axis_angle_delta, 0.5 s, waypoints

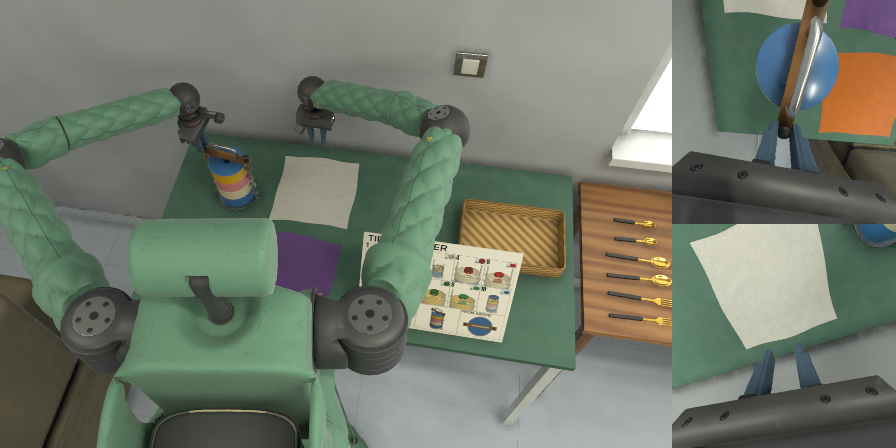R 909 -85 168, 0 0 -100, 26 96 0, 28. L 827 260 237, 0 -1 -100, -96 30 0, 17. Base. Camera -306 -233 1672, 51 5 -86, 2 -100 -5

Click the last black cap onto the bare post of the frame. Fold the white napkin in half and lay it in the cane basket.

right position: 0.0 0.0 0.0
left position: -0.1 0.0 -0.9; rotation: -0.55 0.74 0.40 0.1; gripper: 0.0
base: 0.0 0.0 0.0
